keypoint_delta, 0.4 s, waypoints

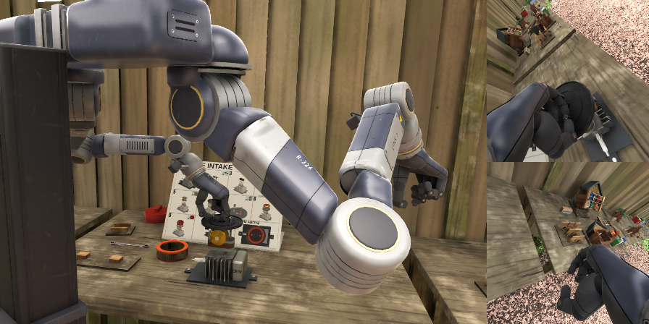R 341 222 736, 0 100 0, 86 0 51, 11, tips 17 29 107, 18 66 108, 6 44 74, -10 40 66, -21 39 59. L -73 370 1043, 0 100 0, -98 0 18, 0, tips 18 -35 106, 19 -56 108, 6 -45 63, -10 -43 56, -22 -42 51. Base. Camera 533, 1 18 98, 100 -3 0

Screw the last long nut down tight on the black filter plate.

R500500499496500498503500503t499500500i500500500m500500500r500500500l500500500 L502500498512501510490501491t502488494i501511493m500501500r500500500l500500500 B500500500
